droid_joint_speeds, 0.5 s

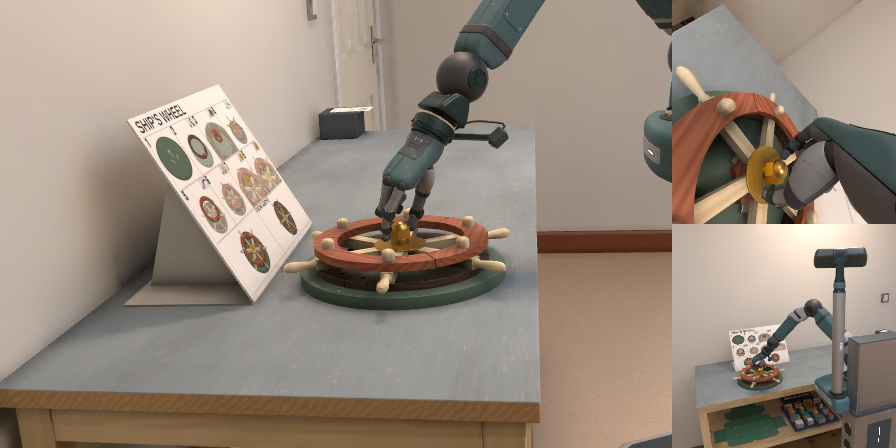R joints -40 37 100 4 -25, 538 405 72, 23 -13 -96, 50 87 0, 27, tips 15 18 124, 15 76 125, 6 43 74. Torso joints 597. Base. Camera 341 1669 417, 22 -94 -25, -98 -21 -7

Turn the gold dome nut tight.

[0.00, 0.00, -0.01, 0.01, 0.00, 0.81, 0.000, 0.010, 0.000, 0.000, -0.010, 0.000, 0.000, 0.000, 0.000, 0.000, 0.000, 0.000, 0.000]
